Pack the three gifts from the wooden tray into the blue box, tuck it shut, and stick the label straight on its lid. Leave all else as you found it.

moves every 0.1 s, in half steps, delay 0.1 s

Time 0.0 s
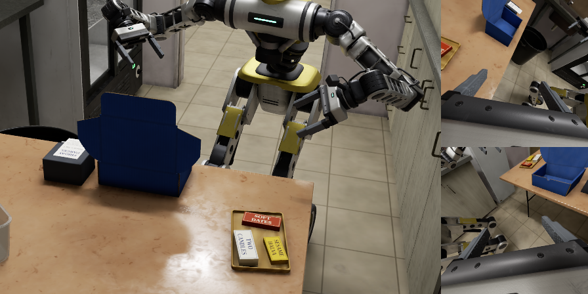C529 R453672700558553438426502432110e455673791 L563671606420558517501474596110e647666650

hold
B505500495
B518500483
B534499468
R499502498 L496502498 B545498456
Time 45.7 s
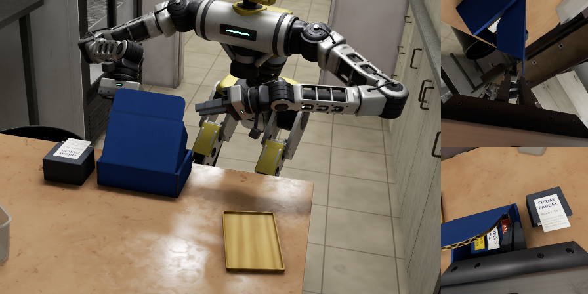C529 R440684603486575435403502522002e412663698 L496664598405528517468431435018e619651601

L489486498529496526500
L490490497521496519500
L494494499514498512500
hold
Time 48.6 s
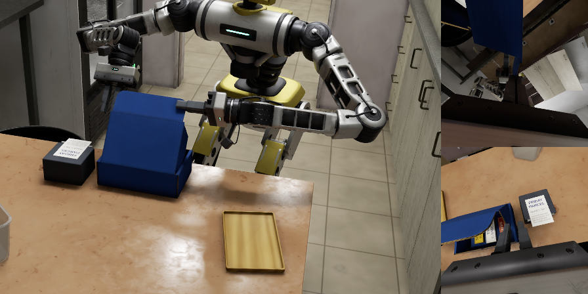C529 R435676612487574434402502522016e409657708 L483664602402502518487421440002e608669602

R487486516496470501500 L503522510448500513500
R496486515496470501500 L503522510448498513500
R501486512494470499500 L501524509449498511500
R505488511494470499500 L500522507449500511500
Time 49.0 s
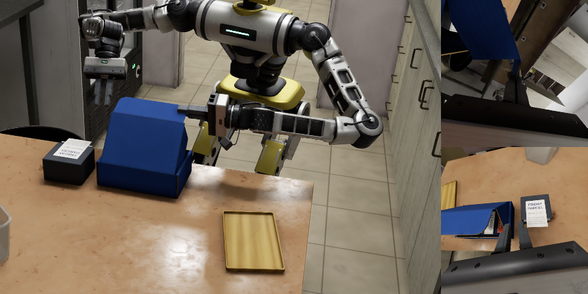C529 R432673616502572430400502500016e407651720 L484669605402501518495403475002e609676607

R510490510494470499500 L501524504448500513500
R517488510493470500500 L501524504448500513500
R525490507494470502500 L500524503449500511500
R538494502496472501500 L500522500449500511500
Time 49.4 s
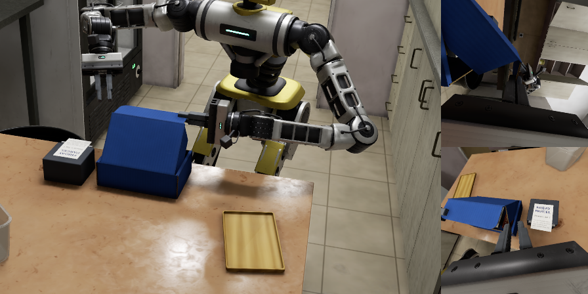C529 R434670618518568429403502477016e408648726 L484674606402499518503401513002e608684614

R555496495494474499500 L499522498448498513500
R569498490496478501500 L498522497448498513500
R574502487497482500500 L498520494449500511500
R576502486497482500500 L500512497
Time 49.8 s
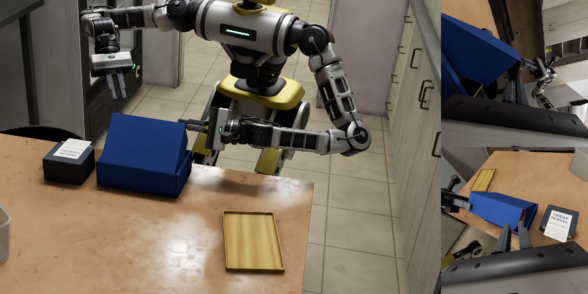C529 R445669617531566431409501459016e408651722 L484679606402498518511413549002e605691620

R574502487497484500500 L501498504510500497500
R564506486497486500500 L501488509537500491500
R547518486498490501500 L501484509545500490500
R528522488500494500500 L503486508537500491500
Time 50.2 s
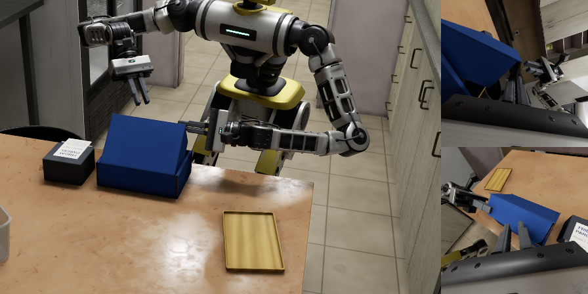C529 R461670614540564435415500448016e408657712 L484679606402498517510412547002e606691620

R511522492 L502490506527500493500
R502516496 L500494503515502497500
hold
hold
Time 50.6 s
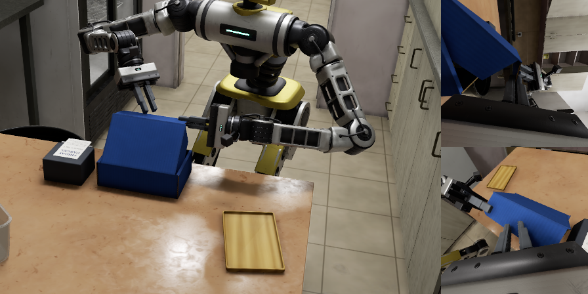C529 R465674613542564436416500446016e409660709 L484677607401499517506404527002e608687617

L501500502500500500518
hold
L500500500
hold
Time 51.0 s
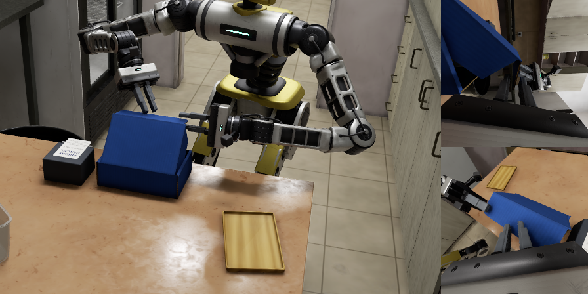C529 R465674613542564436416500446016e409660709 L484677607401499517506404527020e608687617

L502500499
L515500497
L531500492499500498500
L543500477495502489500
L541500461489502478500
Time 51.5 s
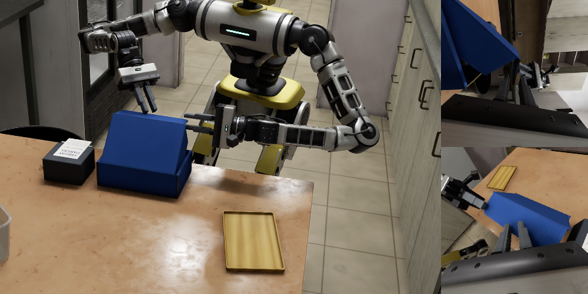C529 R465674613542564436416500446016e409660709 L489677606402501517504404527020e611686618

L520500449484504470500
L497502443482504464500
L489502439482504461500e468448442
L489502439481504459500
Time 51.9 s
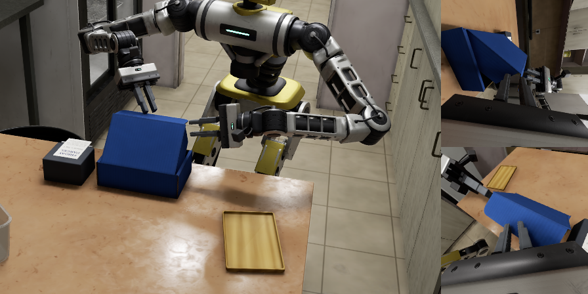C529 R465675613542564436416500446016e409660709 L492677595405526518483410539020e614673608

L488502438479502461500
L486504439479502461500
L478508442479504461500
L469514443479504461500
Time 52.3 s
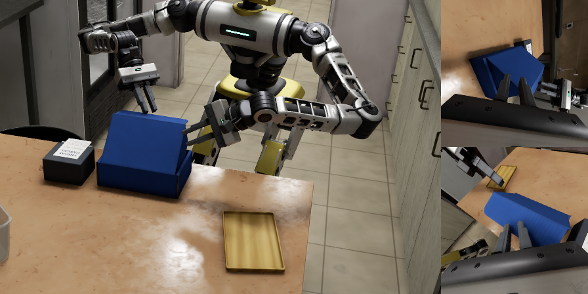C529 R465675613542564436416500446016e409660709 L489678581418556515458425552020e603664597

L456524448481504462500
L440534454482502464500
L425544467484502467500
L418552477485502472500
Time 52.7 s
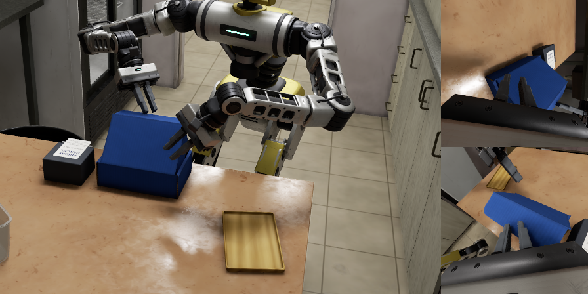C529 R465675613542564436416500446016e409660709 L479684570438578507442448562020e583656590

L424562490488502479500
L438568500492502486500
L462558505495500493500
L480542507
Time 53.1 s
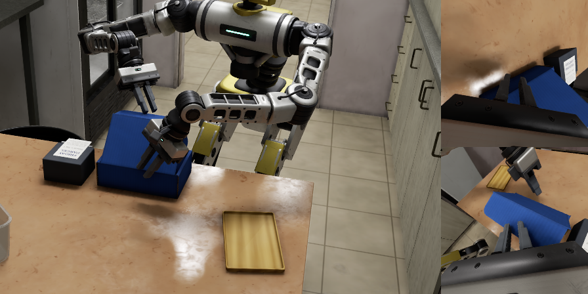C529 R465675613542564436416500446016e409660709 L464697568450587502436462566020e560654592

L493524505
hold
hold
hold
